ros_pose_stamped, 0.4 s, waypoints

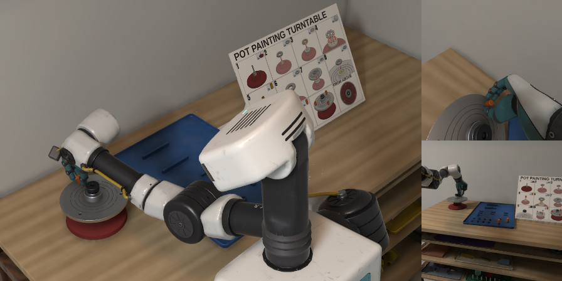R 759 -128 832, -1 0 -100, 100 -9 -1, 18, tips 14 29 125, 24 61 126, 6 65 125, -10 42 57, -22 42 51. Base. Camera -356 542 1930, 56 -56 -62, -71 -71 0
pose: {position: {x: 0.7588, y: -0.1276, z: 0.8318}, orientation: {x: -0.738, y: -0.675, z: 0.002, w: 0.002}}
gripper: {position: 0.0184}
thumb: {thumb_x: 0.0142, thumb_y: 0.0294, thumb_z: 0.1248}
index: {index_x: 0.0237, index_y: 0.0612, index_z: 0.1255}
middle: {middle_x: 0.0062, middle_y: 0.0646, middle_z: 0.1249}
ring: {ring_x: -0.0100, ring_y: 0.0425, ring_z: 0.0567}
little: {little_x: -0.0222, little_y: 0.0417, little_z: 0.0514}
base: {forward: 0.0000, left: 0.0000, turn_left: 0.000}

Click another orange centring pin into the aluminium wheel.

pose: {position: {x: 0.7394, y: -0.1489, z: 0.8713}, orientation: {x: -0.710, y: -0.704, z: 0.001, w: 0.002}}
gripper: {position: 0.0256}
thumb: {thumb_x: 0.0152, thumb_y: 0.0264, thumb_z: 0.1248}
index: {index_x: 0.0237, index_y: 0.0672, index_z: 0.1254}
middle: {middle_x: 0.0062, middle_y: 0.0670, middle_z: 0.1259}
ring: {ring_x: -0.0100, ring_y: 0.0410, ring_z: 0.0646}
little: {little_x: -0.0214, little_y: 0.0399, little_z: 0.0573}
base: {forward: -0.0001, left: 0.0000, turn_left: 0.000}
